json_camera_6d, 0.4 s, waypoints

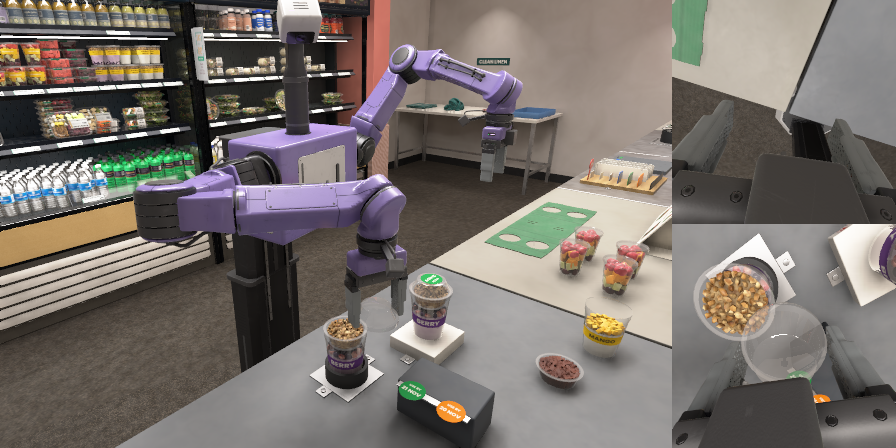R 73 160 794, 2 93 36, 91 -17 38, 79. L 416 -137 1164, 1 93 36, -58 30 -76, 94. Base. Camera 589, -1 -93 -36
{"right": {"position": [0.073, 0.160, 0.794], "rotation": [-0.410, -0.317, 0.855, 0.912, -0.166, 0.375], "gripper": 0.079}, "left": {"position": [0.416, -0.137, 1.164], "rotation": [0.818, 0.196, -0.541, -0.575, 0.301, -0.760], "gripper": 0.094}, "base": [0.000, 0.000, 0.000]}

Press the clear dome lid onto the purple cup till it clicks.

{"right": {"position": [0.020, 0.164, 0.809], "rotation": [-0.496, -0.304, 0.813, 0.868, -0.189, 0.459], "gripper": 0.078}, "left": {"position": [0.416, -0.137, 1.165], "rotation": [0.818, 0.195, -0.541, -0.575, 0.302, -0.760], "gripper": 0.094}, "base": [0.000, 0.000, 0.000]}
